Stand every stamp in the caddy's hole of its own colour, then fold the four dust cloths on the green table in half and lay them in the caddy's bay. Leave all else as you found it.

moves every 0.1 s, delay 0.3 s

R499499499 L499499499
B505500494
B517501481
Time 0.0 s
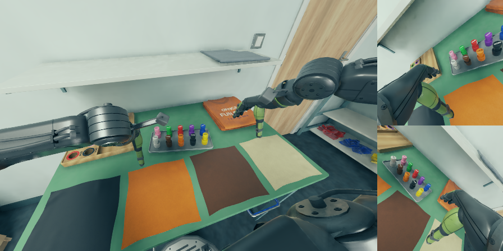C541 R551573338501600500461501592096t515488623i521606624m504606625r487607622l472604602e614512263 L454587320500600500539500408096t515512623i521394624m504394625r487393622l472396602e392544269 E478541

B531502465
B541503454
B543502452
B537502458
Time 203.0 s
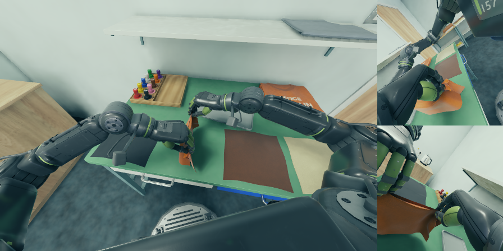C550 R503594344459589519420455539000t519547622i520560626m503550624r487548622l472550609e611571295 L495593302533594502406533495000t520450621i523437625m507448626r488449622l472447609e391580275 E488550

hold
hold
hold
hold
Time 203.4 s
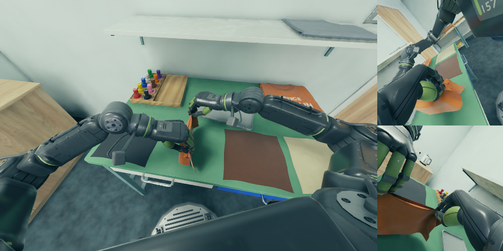C550 R503594344459589519420455539000t519547622i520560626m503550624r487548622l472550609e611571295 L495593302534594502406534495000t520450621i523437625m507448626r488449622l472447609e391581274 E488550

hold
hold
hold
hold
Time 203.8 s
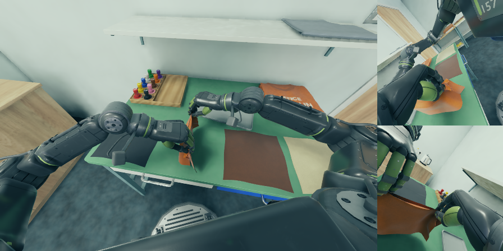C550 R503594344459589519420455539000t519547622i520560627m503550624r487548622l472550609e611571295 L495593302534594502406534495000t520450621i523437625m507448626r488449622l472447609e391581274 E488550

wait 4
R502499502 L502500501
R505499505 L504500505
R509499509501501500500 L507499509
R511499513 L509499512500501499500
R514499516500501500500 L511500516
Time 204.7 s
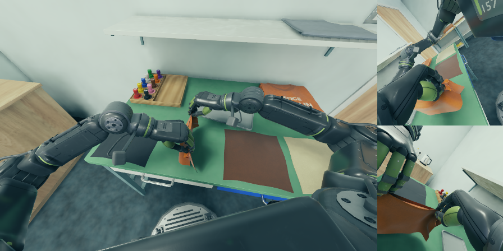C550 R503594345459589519420455539000t519547622i520560627m503550624r487548622l472550609e611571295 L495593302534594502406534495000t520450621i523437625m507448626r488449622l472447609e392581275 E488550

R517499519500501500500 L514500519500501499500
R519499522500502500500 L516500522
R521500524 L517500524501500498500
R522500525501502500500 L518500525501501498500
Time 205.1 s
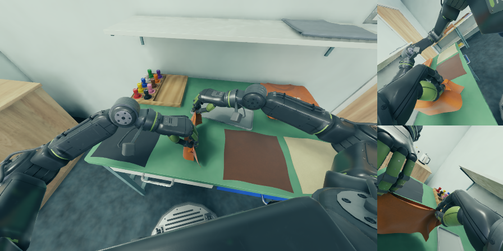C550 R509594351460589520420455540000t518547622i520560627m503550624r487548622l472550609e613569293 L500593309535594501406535496000t520450621i523437625m507448626r488449622l472447609e398581280 E488550

R522499525 L518500526500501498500e523497515
R522499525500502500500 L518500526500501498500
R522499525 L518500525
R522500524501502499500 L518500525501501498500
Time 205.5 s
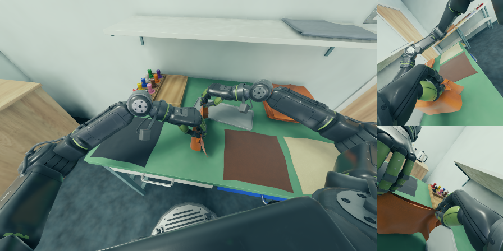C550 R518594362460589521421455542000t519547622i520560626m503550624r487548622l472550609e613569293 L508594320537593501407537497000t520450621i523437625m507448626r488449622l472447609e408581287 E488550

R522499524e496499506 L518499525
R520499523500502500500 L517499524500500498500
R519499522 L515499522
R516499519 L513500519501501499500
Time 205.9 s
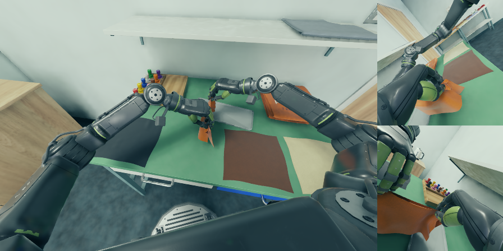C550 R527595372460589522422455543000t519547622i520560626m503550624r487548622l472550609e612570293 L515594331539592500408539499000t520450621i523437625m507448626r488449622l472447609e416581291 E488550

R514498516501501499500 L512499516501501499500
R512498513 L510499513
R510499510 L507499511
R507499508500501500500 L505499508500500499500e510494504
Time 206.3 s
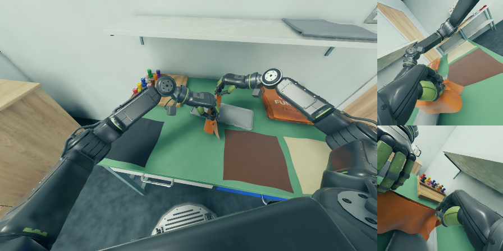C550 R536595382460589522423455544000t519547622i520560626m503550624r487548622l472550609e609571297 L522595342541591500409541500000t520450620i523437625m507448626r488449622l472447609e429579296 E488550

R504498506 L503499505e505493503
R502498502
hold
L499499498
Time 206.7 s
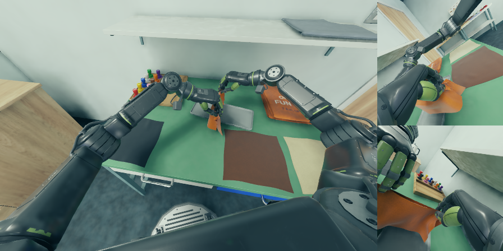C550 R540595387461589522423455545000t519547622i520560626m503550624r487548622l472550609e607571298 L526595346542591499409542500000t521450620i523437625m507448626r488449622l472447609e433576297 E488550

hold
hold
hold
hold
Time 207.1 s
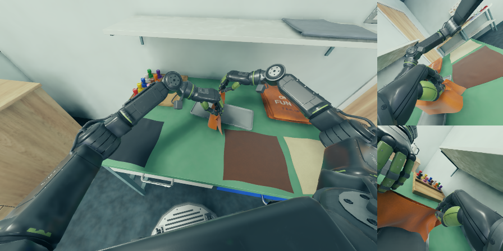C550 R541595387461589523423455545000t519547622i520560627m503550624r487548622l472550609e607571298 L526595347542591500409542500000t521450620i523437625m507448626r487448622l472447609e433576298 E488550

hold
B504500501
B512501503
B523502505
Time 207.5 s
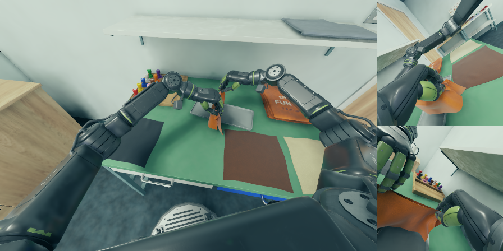C550 R541595387461589523423455545000t519547622i520560626m503550624r487548622l472550609e607571298 L526595347542591500409542500000t521450620i523437625m507448626r487448622l472447609e433576297 E488550

B534503507
B542503510
B548504511
B553504512
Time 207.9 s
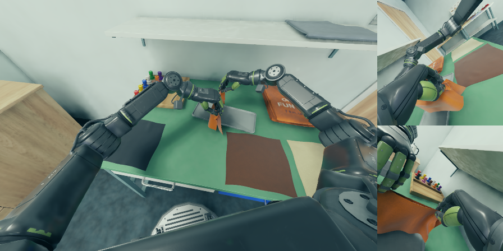C550 R540594388461589523423454545000t519547622i520560627m503550624r487548622l472550609e607572300 L526594348542591500409542501000t521450620i523437625m507448626r487448622l472447609e433576299 E488550

B554504512
R499498499 B553504512
B549504511
B544503510
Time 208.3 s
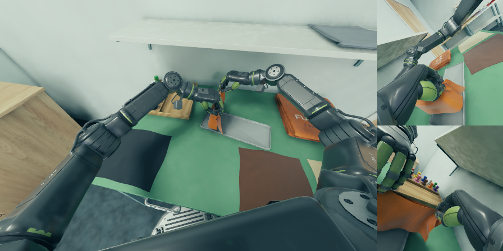C550 R540595387461589522423455545000t519547622i520560627m503550624r487548622l472550609e607571299 L526595347542591499409542500000t520450620i523437625m507448626r487448622l472447609e433576297 E488550

L499497496501500500500 B536503508
L500498497 B527502506
B516501504
hold
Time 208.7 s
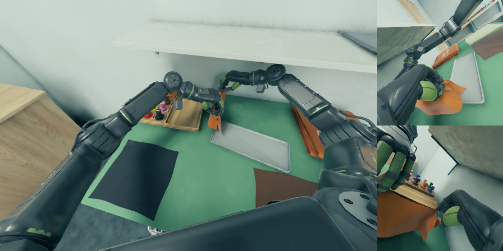C550 R541595387461589522423455545000t519547622i520560627m503550624r487548622l472550609e608571297 L526595346542591500409542501000t520450621i523437625m507448626r487448622l472447609e433576296 E488550

hold
hold
L498499499
hold
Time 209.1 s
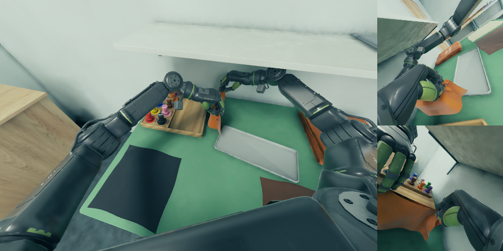C550 R541595387461589523423455545000t519547622i520560627m503550624r487548622l472550609e608571298 L526595346542591500409542501000t520450621i523437625m507448626r487448622l472447609e433576297 E488550

hold
hold
hold
hold
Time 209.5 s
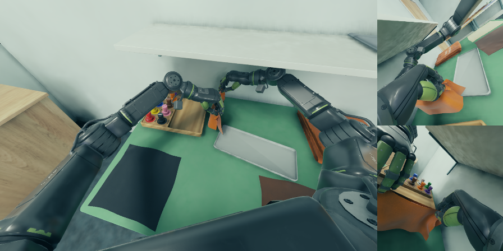C550 R541595387461589522423455545000t519547622i520560627m503550624r487548622l472550609e607571298 L526595347542591500409542501000t520450620i523437625m507448626r487448622l472447609e433576297 E488550

hold
L499499499
hold
hold
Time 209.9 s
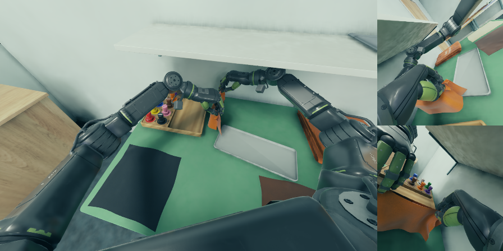C550 R541595387461589523423455545000t519547622i520560627m503550624r487548622l472550609e607571298 L526595347542591500409542501000t520450620i523437625m507448626r487448622l472447609e433576298 E488550

hold
hold
hold
hold
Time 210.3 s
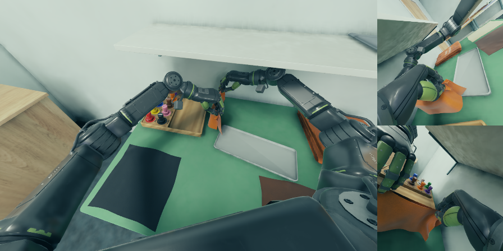C550 R541595387461589523423455545000t519547622i520560627m503550624r487548622l472550609e607571298 L526595347542591500409542501000t520450620i523437625m507448626r487448622l472447609e433576297 E488550

hold
R497499500 L497499499500500501500
R496501500 L496500500500500502500
R493502501500500499500 L493502502500500503500
R491503502499501498500 L491503502500500503500
R490503503499501498500 L490503502500500504500
R489504502 L489504502500500504500
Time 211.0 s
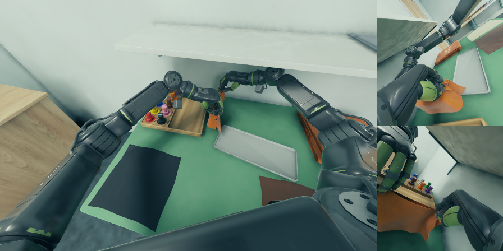C550 R539596388461589522423455545000t519547622i520560627m503550624r487548622l472550609e606572299 L525596348539592500408539501000t520450620i523437625m507448626r487448622l472447609e433575298 E488550

R489504502500500498500 L489504502500500504500
R489504503499501498500 L489504502500499505500
R489504503 L489503503500499505500
R488504503500500499500 L489504502500500504500
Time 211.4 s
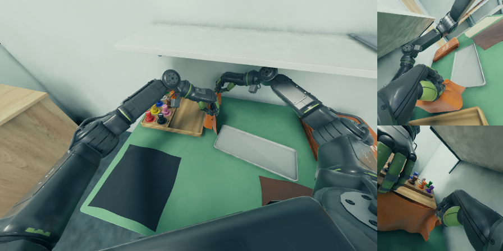C550 R535598389464591521422458546000t519547622i520560627m503550624r487548622l472550609e604572302 L520598349534594500406534501000t520450621i523437625m507449626r487449622l472447609e432574298 E488550

R488504502499500498500 L489504502500500503500
R488504502499500498500 L489504501500499503500
R488504502499500498500 L488504501500499504500
R488504502 L488504501500500504500
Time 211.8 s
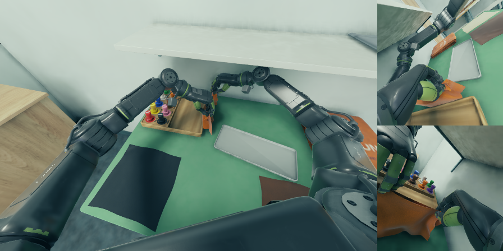C550 R530601391466592520421460547000t519547622i520560627m503550624r487548622l472550609e600573304 L516600351528596500404528501000t520450621i523437625m507449626r488449622l472447609e431572298 E488550

R488504502500501498500 L488504501500500503500
R488504502499501498500 L488504501500499503500
R487503501499500498500 L488504501
R487503502499500498500 L488503501500500502500
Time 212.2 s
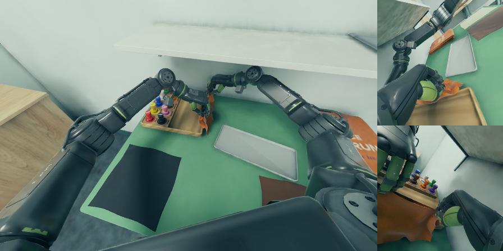C550 R525603392468593519420463548000t519547622i520560627m503550624r487548622l472550609e597574307 L511602352523597500403523500000t520450621i523437625m507449626r488449622l472447609e430572298 E488550

R487503502499500498500 L488504501500500503500
R488504502499500498500 L487504501501499503500
R488504502500500498500 L487504501501499502500
R487503502500500498500 L488504501500499502500
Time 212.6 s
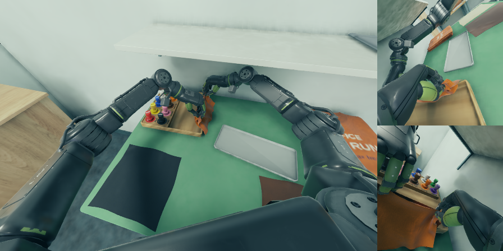C550 R520605393471594517419466549000t519547622i520560627m503550624r487548622l472550609e593574310 L506605353519598500402519499000t520450621i523437625m507449626r488449622l472447609e428572298 E488550

R487503502499500498500 L488504501
R488504502 L488504501500500502500
R488504502500501499500e491498506 L488504501500500503500e496496500
R488504502500501498500 L489504500500500503500
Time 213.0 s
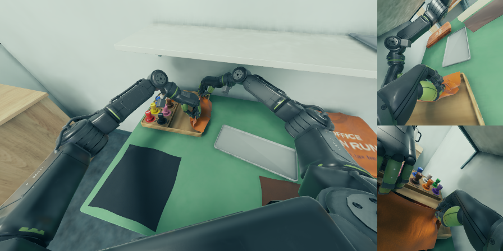C550 R515608394474595515418469549000t519547622i520560627m503550624r487548622l472550609e588574313 L501607354517599501401517498000t520450621i523437625m507448626r488449622l472447609e425572297 E488550

R488503501 L488504501500500503500
R488504501499500499500 L488504501
R489504502499500499500 L488504501500499502500
R488505502 L488505501500499503500
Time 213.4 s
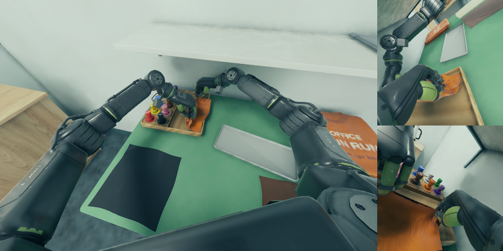C550 R510610395476596515418471550000t519547622i520560627m503550624r487548622l472550609e586573314 L496609355513599500401513499000t521450621i523437625m507448626r487448622l472447609e424571297 E488550

R489504502500500499500 L489505501500500503500
R490504502 L490504500500500502500
R492502501500500499500 L492503500500500502500
R494501500 L495502499
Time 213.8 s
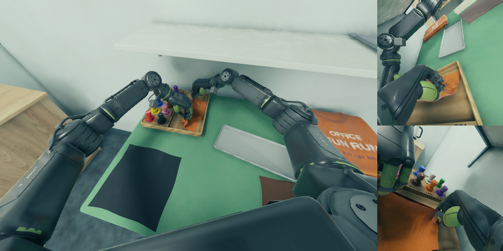C550 R505613396477596513417473550000t519547622i520560627m503550624r487548622l472550609e580574317 L491612356509600500400509498000t521450621i523437625m507448626r487448622l472447609e422571296 E488550

R497500500 L498500499
hold
hold
hold
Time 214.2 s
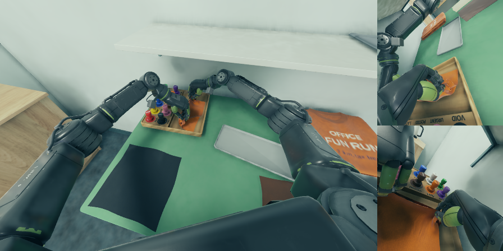C550 R503614396478597513417474550000t519547622i520560627m503550624r487548622l472550609e577574318 L489613357507600500400507498000t521450621i523437625m507448626r487448622l472447609e422571296 E488550

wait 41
R499499500 L499500499
R498501501500500499500 L498502500500500501500
R497503503500499499500 L497504501500501502500
R497504504500499499500 L497504502500501502500
R496505505500499499500 L497505503500501503500
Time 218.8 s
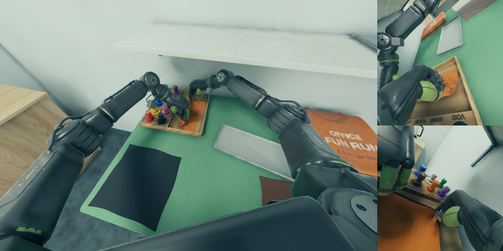C550 R502614397478597513417474550000t519547622i520560627m503550624r487548622l472550609e577574318 L488613357507600500400507498000t521450621i523437625m507448626r487448622l472447609e422571296 E488550

R496505505500499499500 L496506503500501503500
R497505504500499498500 L497506503500501503500
R497504503 L497505502500501502500
R498502503500499499500 L498503501
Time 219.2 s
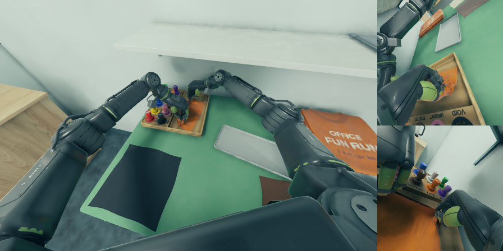C550 R501617399479597512416476548000t519547622i520560627m503550624r487548622l472550609e572575319 L487616359503600500400503500000t521450621i523437625m507448626r487448622l472447609e425571297 E488550

R498501502 L498502500500500501500
L499501500
hold
R501499499
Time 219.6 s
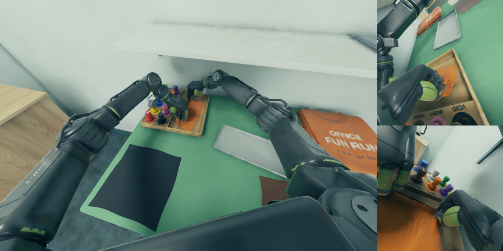C550 R500619400480597511415477547000t519547622i520560627m503550624r487548622l472550609e568575320 L486618360501600500400501501000t521450621i523437625m507448626r487448622l472447609e427570298 E488550

hold
Rl500501500 Lt499476486i497519493
Rt500517491i500483493m501500499r500506500l499506501 Lt498487492i497513495m498505495r500496500l500495501
Rt497495499i500499497m501512501r500514501l499513501 Lt496508501i498502499m498492499r500489500l499489501
Rt496479502i500509499m501515501r500516500l500519500 Lt495524504i499494500m498486500r500486500l500484500
Rt496475503i499511499m500515501r500517500l501513499 Lt495527504i500492500m499486500r500490499l501490499
